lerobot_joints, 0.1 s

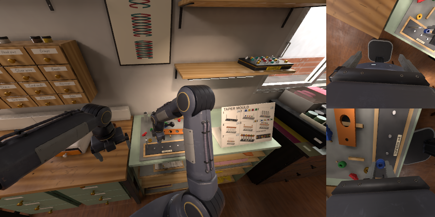R joints -11 34 -18 105 -15 41 108, 455 -234 85, 1 0 -100, -98 18 -1, 26. L joints -39 23 -1 97 -16 74 45, 377 20 275, 0 0 -100, 0 -100 0, 110. Torso joints 534. Base. Camera 48 -42 738, 68 -37 -63, -48 -88 0
{"right_j1.pos": -11.2, "right_j2.pos": 33.9, "right_j3.pos": -17.6, "right_j4.pos": 105.2, "right_j5.pos": -15.2, "right_j6.pos": 41.4, "right_j7.pos": 108.2, "right_grip.pos": 23, "left_j1.pos": -39.3, "left_j2.pos": 22.8, "left_j3.pos": -1.1, "left_j4.pos": 96.7, "left_j5.pos": -15.9, "left_j6.pos": 73.9, "left_j7.pos": 44.5, "left_grip.pos": 100, "t1.pos": 533.7, "forward.pos": 0.0, "left.pos": 0.0, "turn_left.pos": 0.0}

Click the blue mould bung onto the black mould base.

{"right_j1.pos": -16.3, "right_j2.pos": 36.4, "right_j3.pos": -18.8, "right_j4.pos": 106.9, "right_j5.pos": -14.1, "right_j6.pos": 39.0, "right_j7.pos": 116.6, "right_grip.pos": 13, "left_j1.pos": -39.3, "left_j2.pos": 22.8, "left_j3.pos": -1.1, "left_j4.pos": 96.7, "left_j5.pos": -15.9, "left_j6.pos": 73.9, "left_j7.pos": 44.5, "left_grip.pos": 100, "t1.pos": 533.6, "forward.pos": 0.0, "left.pos": 0.0, "turn_left.pos": 0.0}
